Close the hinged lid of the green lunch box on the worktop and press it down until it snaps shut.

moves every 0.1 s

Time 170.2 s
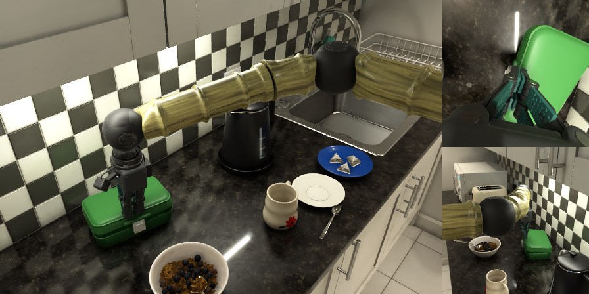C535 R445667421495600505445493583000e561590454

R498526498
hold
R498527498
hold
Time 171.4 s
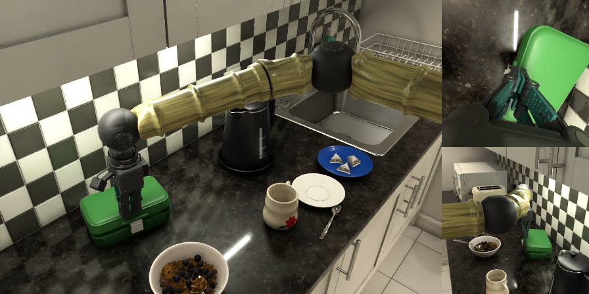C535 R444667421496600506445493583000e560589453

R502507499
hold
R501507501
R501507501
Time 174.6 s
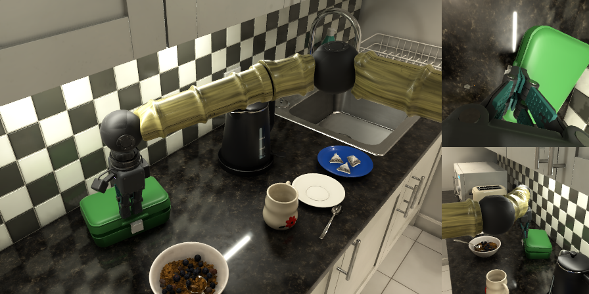C535 R444667421494600507445491583000e560590453

R501530501
hold
hold
hold
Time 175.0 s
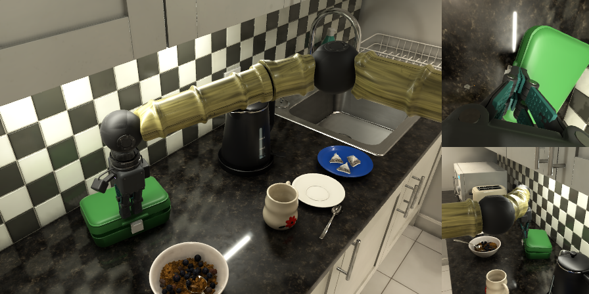C535 R444667421494600507445491583000e560590453

hold
hold
hold
hold
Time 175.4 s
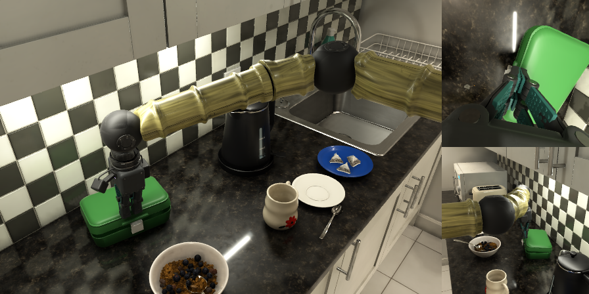C535 R444667421494600507445491583000e560590453

hold
hold
hold
hold
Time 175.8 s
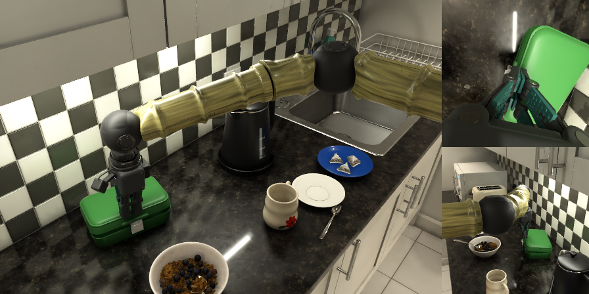C535 R444667421494600507446491583000e560590453

hold
hold
hold
hold
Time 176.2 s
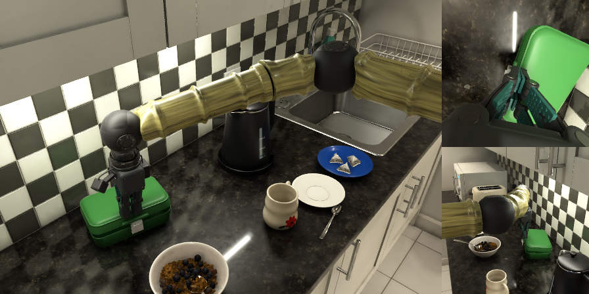C535 R444667421494600507446491583000e560590453

hold
hold
hold
hold
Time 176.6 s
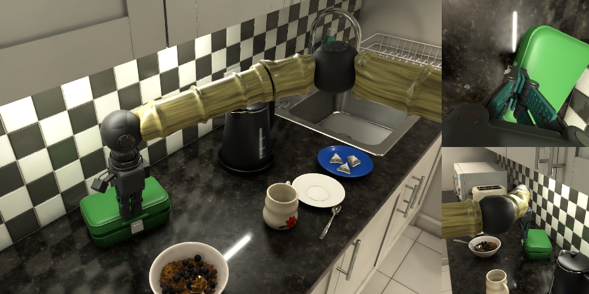C535 R444667421494600507446491583000e560590453

hold
hold
hold
hold
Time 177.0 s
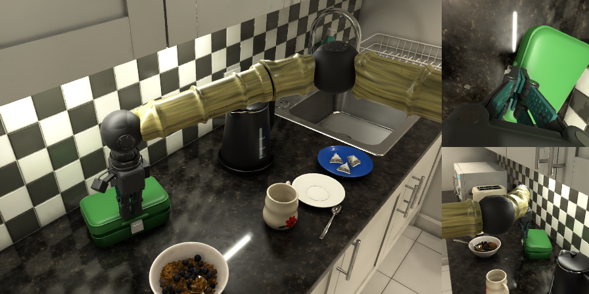C535 R444667421494600507446491583000e560590453

hold
hold
hold
hold
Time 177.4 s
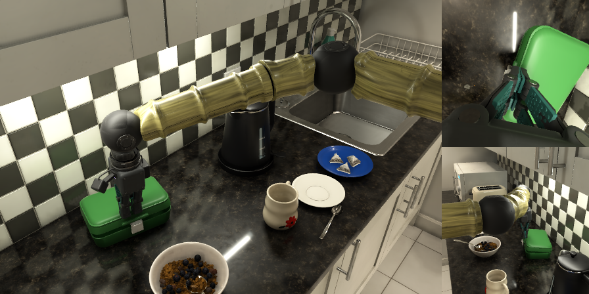C535 R444667421494600507446491583000e560590453

hold
hold
hold
hold
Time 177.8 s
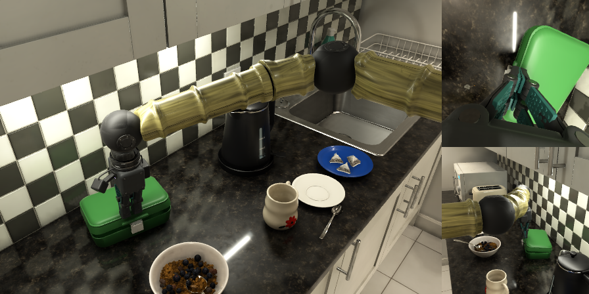C535 R444667421494600507446491583000e560590453

hold
hold
hold
hold
